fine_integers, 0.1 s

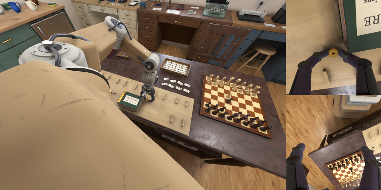R 325 -248 351, 0 0 -100, 0 100 0, 126, tips 0 -74 146, 0 74 147. L 314 328 25, -1 1 -100, -34 94 1, 20, tips 0 19 146, 0 -18 147. Base. Head 52 56. Camera 62 56 633, 34 44 -83, 79 -62 0
32528,-24833,35103,-15,-31393,-16,12610,0,-7440,14611,0,7365,14673,31413,32847,2506,5440,-30875,-126,2023,0,1871,14596,0,-1813,14672,0,0,0,9081,9790

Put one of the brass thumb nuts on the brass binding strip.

32535,-24829,35093,-14,-31396,-13,12610,0,-7436,14613,0,7360,14675,31364,32925,2444,5447,-30867,-146,460,0,1662,14581,0,-1305,14483,8,-9,0,9064,9785
